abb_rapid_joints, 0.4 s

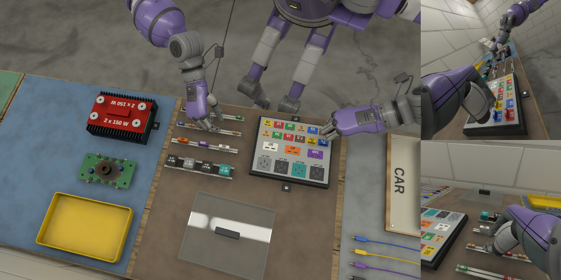R joints 124 43 -93 117 -120 46 -99, 523 18 63, -8 49 -87, 97 25 5, 6, tips 15 31 125, 16 62 126, 6 43 74, -10 41 66. L joints 136 102 -101 123 127 -47 -42, 409 278 87, 15 -32 -94, -60 72 -34, 0, tips 21 -44 81, 18 -48 125, 6 -43 74, -10 -40 66. Torso joints 322. Base. Camera 800 255 827, -27 -28 -92, -54 84 -9
T_ROB_R: MoveAbsJ [123.9,42.8,-93.2,116.6,-119.9,46.3,-98.7], vmax, fine, tool0;
T_ROB_R: g_MoveTo 6.2;
T_ROB_R: Set_thumb [15.4,31.3,124.8];
T_ROB_R: Set_index [15.6,62.1,125.7];
T_ROB_R: Set_middle [5.8,43.1,74.1];
T_ROB_R: Set_ring [-10.0,40.5,66.1];
T_ROB_L: MoveAbsJ [136.1,101.8,-101.0,123.4,127.1,-47.3,-42.1], vmax, fine, tool0;
T_ROB_L: g_MoveTo 0.0;
T_ROB_L: Set_thumb [21.2,-44.0,80.5];
T_ROB_L: Set_index [17.5,-47.9,124.6];
T_ROB_L: Set_middle [6.0,-43.5,74.4];
T_ROB_L: Set_ring [-9.8,-40.2,66.3];
Set_torso [322.0];
Set_base [0.0,0.0,0.0];

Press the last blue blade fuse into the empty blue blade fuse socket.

T_ROB_R: MoveAbsJ [123.4,54.4,-94.0,110.3,-103.9,39.1,-122.6], vmax, fine, tool0;
T_ROB_R: Set_thumb [15.6,30.9,124.9];
T_ROB_R: Set_index [14.9,61.8,125.7];
T_ROB_R: Set_middle [5.7,43.2,74.2];
T_ROB_R: Set_ring [-10.0,40.5,66.3];
T_ROB_L: MoveAbsJ [135.6,103.4,-100.7,124.9,127.1,-47.6,-42.0], vmax, fine, tool0;
T_ROB_L: Set_thumb [21.2,-44.1,80.6];
T_ROB_L: Set_index [16.7,-48.6,124.4];
T_ROB_L: Set_middle [5.7,-43.4,73.8];
T_ROB_L: Set_ring [-9.8,-40.2,66.2];
Set_base [-0.2,0.0,0.0];
